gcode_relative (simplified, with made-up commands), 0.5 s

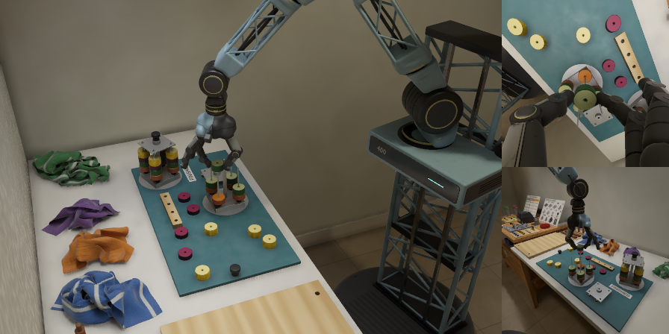R 578 -337 196, 1 -1 -100, 66 -75 1, 34, tips 0 -30 175, 30 95 176, 0 27 177, -30 94 177. Camera 1274 897 1104, -46 -70 -55, -83 55 0

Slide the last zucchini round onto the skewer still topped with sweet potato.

G91 G1 X1.0 Y-0.5 Z-55.8 A0.0 B0.0 C0.0 S18.6
